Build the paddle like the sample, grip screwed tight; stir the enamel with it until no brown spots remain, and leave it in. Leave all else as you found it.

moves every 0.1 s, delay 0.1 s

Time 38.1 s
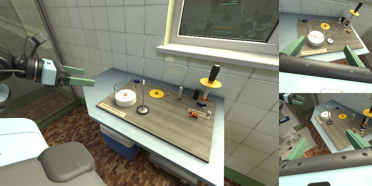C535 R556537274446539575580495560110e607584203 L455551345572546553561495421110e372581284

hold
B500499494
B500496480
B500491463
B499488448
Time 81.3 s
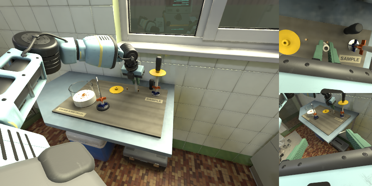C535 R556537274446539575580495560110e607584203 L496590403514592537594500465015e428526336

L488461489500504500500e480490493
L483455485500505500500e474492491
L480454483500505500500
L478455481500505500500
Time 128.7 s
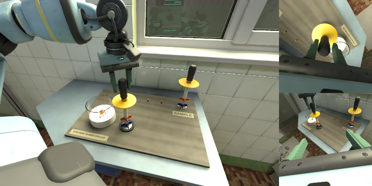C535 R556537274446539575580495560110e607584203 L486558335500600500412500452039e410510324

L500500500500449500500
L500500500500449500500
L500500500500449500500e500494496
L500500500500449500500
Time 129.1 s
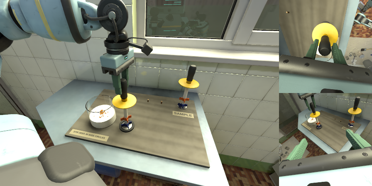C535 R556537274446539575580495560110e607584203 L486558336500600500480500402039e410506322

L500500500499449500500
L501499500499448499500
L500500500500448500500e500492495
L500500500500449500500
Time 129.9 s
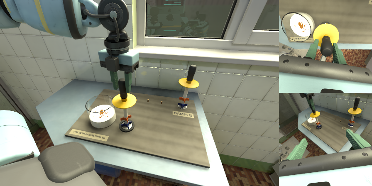C535 R556537274446539575580495560110e607584203 L486558335500600500598500478039e411497316

L501500500500448500500
L500500500499449500500
L500499500499449500500
L500499500500449500500e506484488
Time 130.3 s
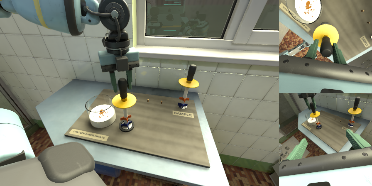C535 R556537274446539575580495560110e607583203 L486558335500600500585500553039e413490311

L500500500500449500500
L500501500499449500500
L500500500499462500500
L501500500500483500500
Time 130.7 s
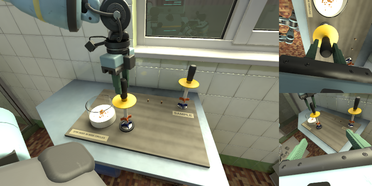C535 R556537274446539575580495560110e607584203 L486558335500600500533500594039e416485307

L500500500
hold
L500500500500500500486
hold
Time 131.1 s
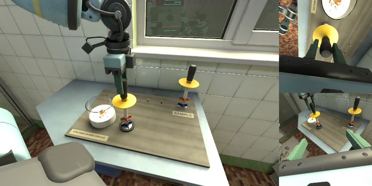C535 R556537274446539575580495560110e607584203 L486558335500600500518500598039e417483305

hold
hold
L500500500500501500494
L500502500500506500500e495507506
L500504500500513500500e491515514
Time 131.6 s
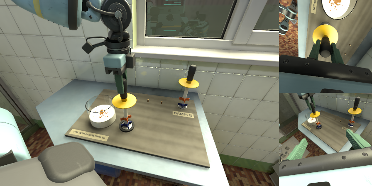C535 R556537274446539575580495560110e607584203 L486558335500600500520500598029e417484306

L499505500500525500500e489519516
L499506500500540500500e490519516
L499506500500549500500e492519515
L499506500500551500500e493518513
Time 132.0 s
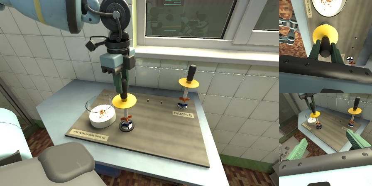C535 R556537274446539575580495560110e607584203 L486558336500600500553500585029e414490311

L499506500500552500500e494518513
L499506500500552500500e495517512
L499506500500552500500e497512508
L499506500500551500500
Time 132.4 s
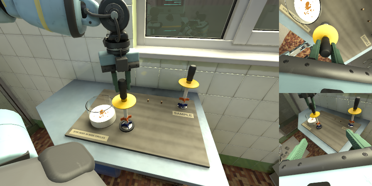C535 R556537274446539575580495560110e607584203 L486558336500600500597500524029e411496316

L500506500500551500500
L499506500500552500500
L499506500500552500500
L499506500500552500500
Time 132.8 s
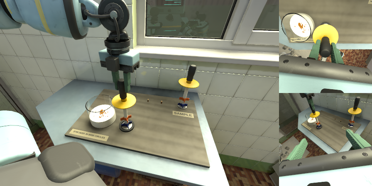C535 R556537274446539575580495560110e607584203 L486558336500600500587500450029e410500319

L499506500500552500500
L499506500500552500500
L499506500500552500500e499513508
L499506500500552500500e499514508
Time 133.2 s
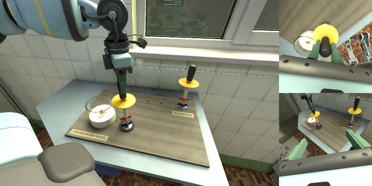C535 R556537274446539575580495560110e607584203 L486558336500600501517501402029e410506322

L499506500500552500500e499512506
L499506500500552501500e500509505
L499506500500552501500e500509505
L499506501500551500500e500510505
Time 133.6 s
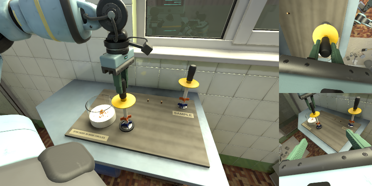C535 R556537274446539575580495560110e607584203 L486558335500600501452501412029e410508323

L499506501500552500500e500510505
L499506501500552501500e500508504
L499506500500552501500e500508504
L499506500500552501500
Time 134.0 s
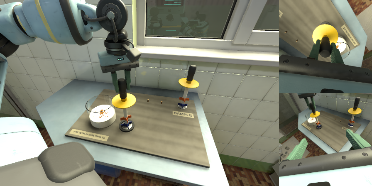C535 R556537274446539575580495560110e607584203 L486558335500600501402501480029e410512325

L499506501500551501500
L499506501500551501500
L499506501500552501500
L499506500500552501500
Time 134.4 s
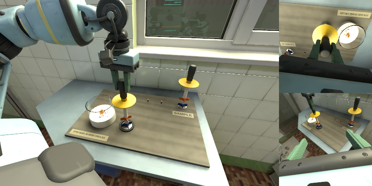C535 R556537274446539575580495560110e607584203 L486558336501600501411500545029e410513326

L499506500500539500500
L499505501500518500500
L499505501e500507503
Le500505502
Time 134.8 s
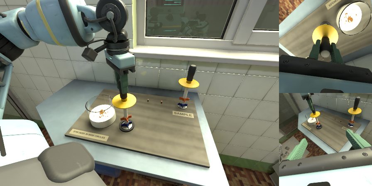C535 R556537274446539575580495560110e607584203 L486558335501600501446500584029e410515327

hold
hold
L500500501
hold
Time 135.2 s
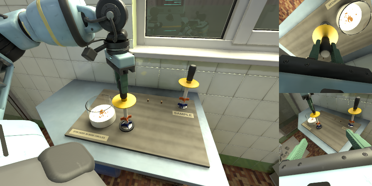C535 R556537274446539575580495560110e607584203 L486558335501600501447500585029e410515327

hold
hold
hold
L500500500500500500510
hold
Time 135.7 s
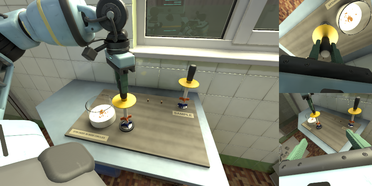C535 R556537274446539575580495560110e607584203 L486558336501600500447500585029e410515327

hold
hold
L500500500500497500500
L499500500500489500500
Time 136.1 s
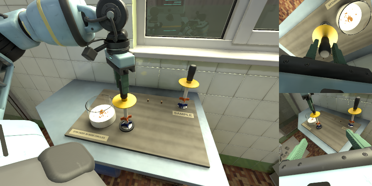C535 R556537274446539575580495560110e607584203 L486558335501600500447500585039e410515327

L499499499499477500500
L500499499499463500500
L500499500500453500500
L500500500500450500500e500496498
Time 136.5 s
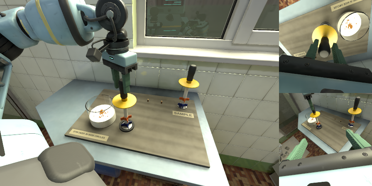C535 R556537274446539575580495560110e607584203 L486558335500600500416500554039e410513326

L500500500499449500500
L500501500499449500500
L500500500499449500500
L500500500499449500500e500496498
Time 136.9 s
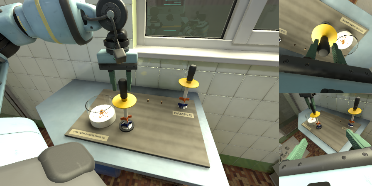C535 R556537274446539575580495560110e607584203 L486558335500600500402500481039e410510324

L500500500500449500500
L500500500500449500500
L500499500499449500500
L500500500499448500500
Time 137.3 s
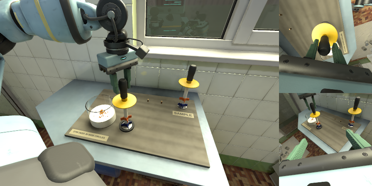C535 R556537274446539575580495560110e607584203 L486558335500600500435500424039e410509323

L500500500500449500500e500494496
L500500500500449500500
L500500500499449500500
L501500500499449500500
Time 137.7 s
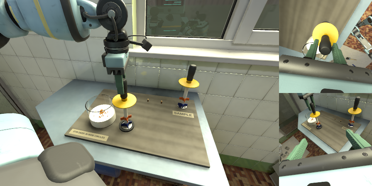C535 R556537274446539575580495560110e607583203 L485558335500600500507500400039e410505321

L500500500500449500500e501491495
L500500500500449500500
L500500500500449500500
L500500500500449500500
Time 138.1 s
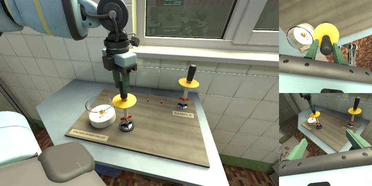C535 R556537274446539575580495560110e607584203 L486558335500600500574500433039e410501319

L500500500499449500500e502490493
L501500500499449500500
L500500500500449500500
L500500500500449500500
